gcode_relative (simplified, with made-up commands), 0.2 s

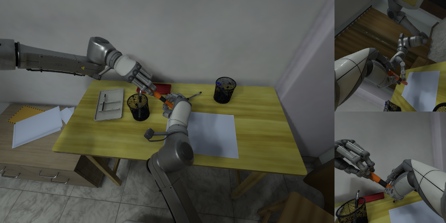R 608 -109 161, 70 50 -50, 71 -48 51, 9, tips 16 35 133, 25 61 135, 6 61 135, -11 68 132. L 612 -48 214, -2 -69 -72, 64 55 -54, 10, tips 16 -36 134, 26 -62 135, 6 -61 135, -11 -44 69. Base. Camera 199 -199 627, 61 14 -78, 16 -99 -6

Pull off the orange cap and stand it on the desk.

T1 G91 G1 X0.0 Y0.0 Z0.0 A0.0 B0.0 C0.0 S0.0
T2 G91 G1 X0.2 Y3.4 Z3.1 A0.0 B0.0 C0.0 S0.0
T2 M100 (thumb) 0.5 -1.6 -1.0
T2 M100 (index) -0.2 1.9 -0.7
T2 M100 (middle) 0.2 1.3 -0.6
T2 M100 (ring) 0.0 0.0 -1.9
